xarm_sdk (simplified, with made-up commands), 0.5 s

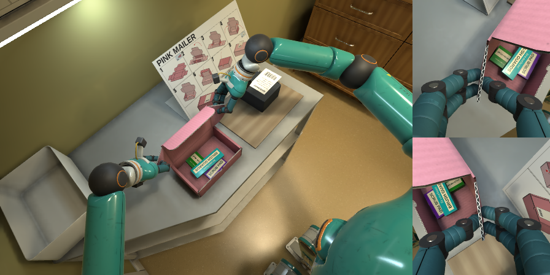R 627 -73 165, 20 48 -85, 89 -46 -5, 0, tips 0 -7 144, 12 6 145, -12 8 146. L 615 192 167, 25 -45 -86, -83 -55 4, 0, tips 0 6 145, 12 -7 146, -12 -9 146. Base. Camera 291 210 792, 40 -25 -88, -68 -73 -10
right.set_servo_cartesian([626.6, -73.0, 164.7, -176.7, -31.2, 61.1])
right.set_gripper_position(0)
right.move_thumb(0.0, -7.0, 144.1)
right.move_index(11.5, 6.3, 145.5)
right.move_middle(-11.5, 7.7, 146.2)
left.set_servo_cartesian([614.9, 192.5, 166.8, 177.0, -30.5, -55.1])
left.set_gripper_position(0)
left.move_thumb(0.0, 6.3, 144.5)
left.move_index(11.5, -6.6, 145.8)
left.move_middle(-11.5, -8.6, 146.5)
base.move(0.0, 0.0, 0.0)

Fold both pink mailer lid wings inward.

right.set_servo_cartesian([607.6, -50.2, 163.0, -166.9, -32.3, 19.9])
right.set_gripper_position(2)
right.move_thumb(0.0, 14.6, 131.3)
right.move_index(11.5, -10.1, 137.1)
right.move_middle(-11.5, -10.7, 136.4)
left.set_servo_cartesian([599.4, 168.7, 166.2, 167.9, -32.9, -14.7])
left.move_thumb(0.0, -16.1, 130.8)
left.move_index(11.5, 10.4, 137.8)
left.move_middle(-11.5, 12.6, 136.4)
base.move(0.0, -0.2, 0.0)
